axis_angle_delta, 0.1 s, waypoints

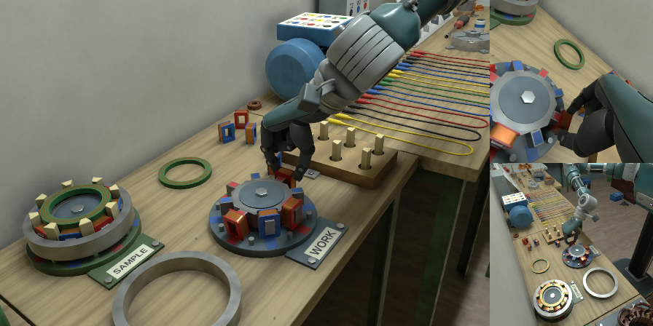R 496 -67 56, 1 1 -100, 100 0 1, 13, tips 15 27 124, 16 65 125, 7 45 62, -10 42 56, -22 41 51. Base. Camera 180 420 418, 54 -66 -51, -79 -60 -6

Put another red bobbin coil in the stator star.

position: 0.0 1.1 0.0; rotation: 0.03 0.05 -1.00 0.7; gripper: 0.0; thumb: 0.2 2.0 -0.6; index: 0.2 -1.8 -0.6; middle: 0.0 0.0 0.0; ring: 0.1 -0.1 0.1; little: 0.1 -0.1 0.0
base: 0.0 0.0 0.0
